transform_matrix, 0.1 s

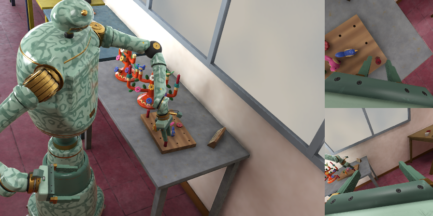R 289 -475 1143, 84 50 -21, 48 -87 -12, 110. L 501 163 897, 32 -4 -94, -14 -99 -1, 39. Base. Camera 643 -1185 2112, -11 79 -61, 96 25 15
right matrix: 0.240 0.484 0.842 0.289 0.001 -0.867 0.498 -0.475 0.971 -0.118 -0.208 1.143; gripper: 0.110
left matrix: 0.936 -0.136 0.325 0.501 -0.131 -0.991 -0.039 0.163 0.327 -0.006 -0.945 0.897; gripper: 0.039
base: 0.000 0.000 0.000

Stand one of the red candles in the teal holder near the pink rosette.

right matrix: 0.239 0.484 0.842 0.289 0.001 -0.867 0.498 -0.475 0.971 -0.118 -0.208 1.143
left matrix: 0.936 -0.136 0.325 0.501 -0.130 -0.991 -0.039 0.163 0.327 -0.006 -0.945 0.888
